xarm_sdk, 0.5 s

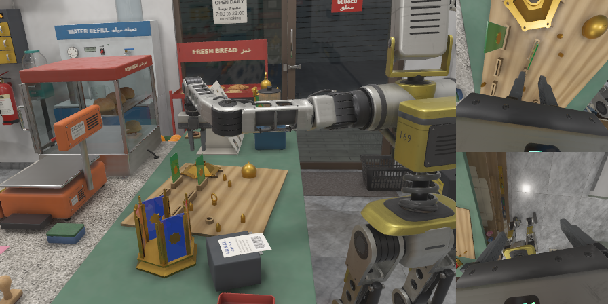R 388 -217 416, 0 0 -100, 0 -100 0, 110. L 340 582 174, 0 0 -100, -32 -95 0, 28. Base. Camera -899 686 603, 93 -16 -34, -18 -98 -5
right.set_servo_cartesian([388.4, -216.8, 415.9, -179.9, -0.1, 0.0])
right.set_gripper_position(850)
left.set_servo_cartesian([340.4, 581.7, 174.3, -180.0, 0.3, -18.5])
left.set_gripper_position(216)
base.move(0.0, 0.0, 0.0)

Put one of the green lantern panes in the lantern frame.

right.set_servo_cartesian([388.3, -216.9, 415.9, -179.9, 0.0, -0.1])
left.set_servo_cartesian([370.6, 573.6, 157.5, -180.0, 0.0, -27.9])
base.move(-0.2, 0.0, 0.0)
